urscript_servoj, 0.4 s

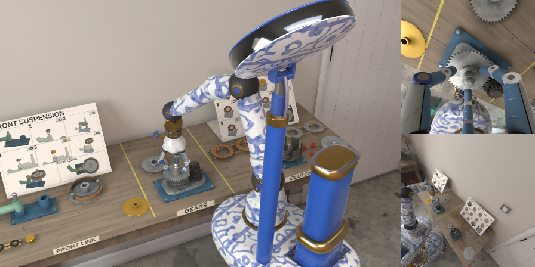R joints -3 14 12 115 -4 50 125, 442 90 111, 2 0 -100, -31 -95 -1, 53, tips 0 -33 147, 29 17 147, -32 19 147. Torso joints 478. Base. Camera -603 923 1162, 61 -56 -56, -69 -72 -2
servoj([-0.0445, 0.2386, 0.2119, 2.0154, -0.0689, 0.8786, 2.1760])
rq_move(160)
set_thumb([0.000, -0.033, 0.147])
set_index([0.029, 0.017, 0.147])
set_middle([-0.032, 0.019, 0.147])
set_torso([0.478])
set_base([0.000, 0.000, 0.0000])

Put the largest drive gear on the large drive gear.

servoj([-0.0151, 0.0138, 0.2018, 2.0749, -0.0152, 0.7665, 2.1084])
rq_move(163)
set_thumb([0.000, -0.034, 0.147])
set_index([0.030, 0.017, 0.146])
set_middle([-0.030, 0.017, 0.147])
